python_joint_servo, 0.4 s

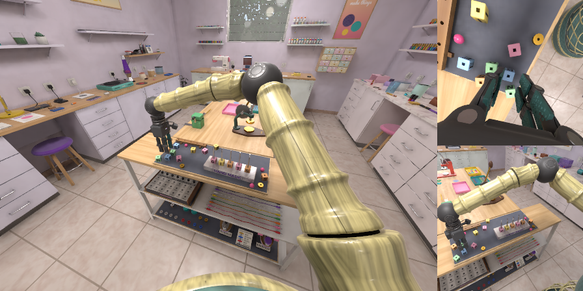R joints 116 5 57 75 -54 -71 -10, 825 131 102, -2 0 -100, -91 42 1, 33. Torso joints 494. Base. Head -12 36. Camera 136 -18 578, 79 -17 -59, -21 -98 0
arm.servo_j([2.028, 0.080, 0.987, 1.305, -0.941, -1.243, -0.166])
arm.gripper.move(0.033)
torso.move(0.494)
base.move(0.000, 0.000, 0.000)
head.move(-0.209, 0.627)

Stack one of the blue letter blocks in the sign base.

arm.servo_j([2.005, 0.070, 0.979, 1.299, -0.958, -1.214, -0.162])
